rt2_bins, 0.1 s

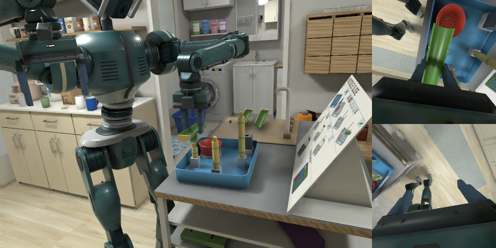R 369 -299 318, 0 0 -100, 0 -100 0, 110. L 392 70 138, -1 -1 -100, 87 49 -1, 39. Base. Camera 1027 -459 423, -75 59 -31, 64 77 -8

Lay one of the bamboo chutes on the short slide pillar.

0 128 128 128 128 128 128 0 128 128 127 128 128 128 188 128 128 128
